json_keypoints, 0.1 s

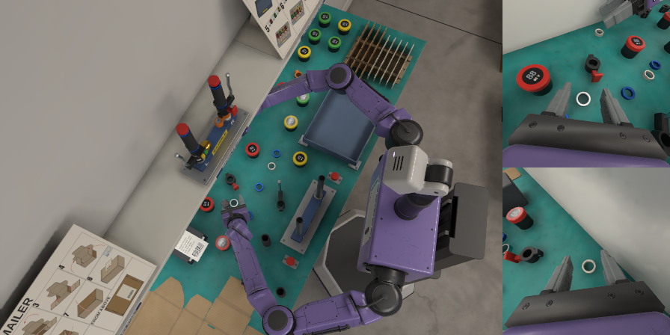R 707 -238 58, 55 54 -64, 70 -71 0, 53. L 604 6 59, 38 -67 -64, -87 -49 0, 55. Base. Camera 290 348 1556, 17 -31 -94, -97 -24 -10
{"right": {"points": [641.3, -302.7, 135.0, 681.1, -212.2, 57.9, 732.2, -264.2, 57.7]}, "left": {"points": [558.8, 86.1, 135.7, 571.6, -12.7, 59.0, 637.1, 24.4, 59.1]}, "base": [0.0, 0.0, 0.000]}

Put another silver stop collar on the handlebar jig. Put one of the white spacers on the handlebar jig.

{"right": {"points": [645.3, -298.6, 109.2, 685.6, -207.8, 32.6, 736.5, -260.0, 32.2]}, "left": {"points": [562.5, 80.6, 110.4, 574.8, -17.7, 32.9, 640.3, 19.4, 32.8]}}
